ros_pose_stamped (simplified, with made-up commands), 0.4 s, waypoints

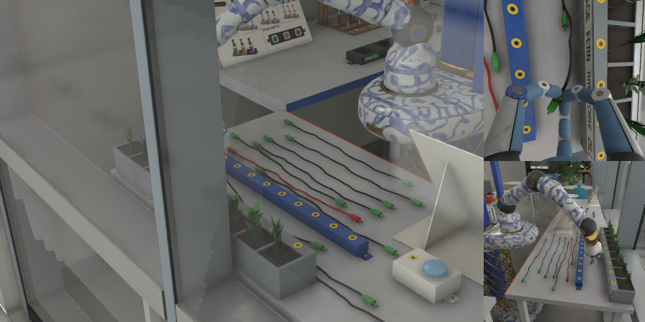R 631 -176 99, 23 37 -90, 86 -51 1, 2, tips 0 -14 134, 1 2 133, -10 6 131. Base. Camera 1569 1372 1013, -50 -73 -47, -81 58 -5
pose: {position: {x: 0.6312, y: -0.1755, z: 0.0985}, orientation: {x: -0.846, y: -0.483, z: -0.197, w: 0.107}}
gripper: {position: 0.0024}
thumb: {thumb_x: 0.0000, thumb_y: -0.0136, thumb_z: 0.1339}
index: {index_x: 0.0007, index_y: 0.0018, index_z: 0.1329}
middle: {middle_x: -0.0102, middle_y: 0.0064, middle_z: 0.1310}
base: {forward: 0.0000, left: 0.0000, turn_left: 0.000}

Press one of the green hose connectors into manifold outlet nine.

pose: {position: {x: 0.6043, y: -0.2301, z: 0.1085}, orientation: {x: -0.813, y: -0.314, z: -0.465, w: 0.152}}
gripper: {position: 0.0000}
thumb: {thumb_x: 0.0000, thumb_y: -0.0013, thumb_z: 0.1257}
index: {index_x: -0.0123, index_y: -0.0072, index_z: 0.1208}
middle: {middle_x: 0.0000, middle_y: 0.0002, middle_z: 0.1239}
base: {forward: 0.0000, left: 0.0001, turn_left: 0.000}
